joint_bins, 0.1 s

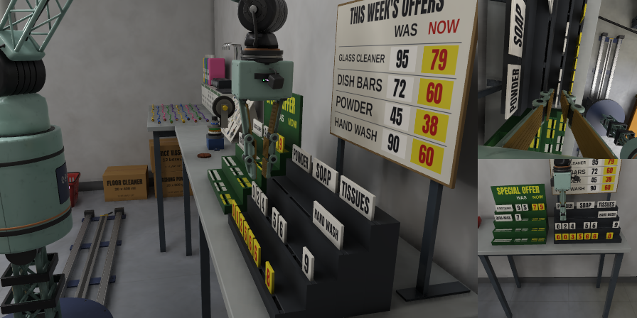R joints 36 40 100 1 41 -127, 664 -463 990, -1 2 -100, -100 1 1, 20. Torso joints 166. Camera 430 -1290 1245, 21 94 -26, 98 -22 0

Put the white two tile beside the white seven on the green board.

128 129 128 128 127 128 29 128
